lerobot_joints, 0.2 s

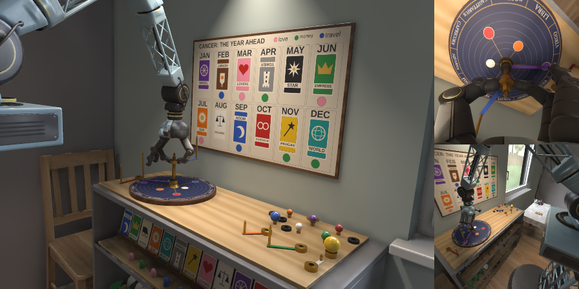R joints -7 48 1 101 2 29 -105, 739 96 1010, 4 3 -100, -36 93 2, 22, tips 0 -24 157, 30 95 176, 0 21 159, -30 95 176. Torso joints 717. Camera -181 -782 1301, 80 58 -16, 59 -80 5
{"j1.pos": -6.7, "j2.pos": 47.9, "j3.pos": 0.9, "j4.pos": 101.0, "j5.pos": 1.7, "j6.pos": 28.7, "j7.pos": -105.2, "grip.pos": 14, "thumb_x.pos": 0.0, "thumb_y.pos": -24.5, "thumb_z.pos": 156.7, "index_x.pos": 30.3, "index_y.pos": 94.8, "index_z.pos": 176.2, "middle_x.pos": 0.0, "middle_y.pos": 20.8, "middle_z.pos": 159.2, "ring_x.pos": -30.3, "ring_y.pos": 94.9, "ring_z.pos": 176.2, "t1.pos": 716.7}

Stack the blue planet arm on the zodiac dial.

{"j1.pos": -6.7, "j2.pos": 50.8, "j3.pos": 1.1, "j4.pos": 100.5, "j5.pos": 1.4, "j6.pos": 26.2, "j7.pos": -105.0, "grip.pos": 5, "thumb_x.pos": 0.0, "thumb_y.pos": -6.6, "thumb_z.pos": 147.4, "index_x.pos": 30.3, "index_y.pos": 95.2, "index_z.pos": 176.3, "middle_x.pos": 0.0, "middle_y.pos": -8.1, "middle_z.pos": 142.1, "ring_x.pos": -30.3, "ring_y.pos": 95.3, "ring_z.pos": 176.2, "t1.pos": 716.6}
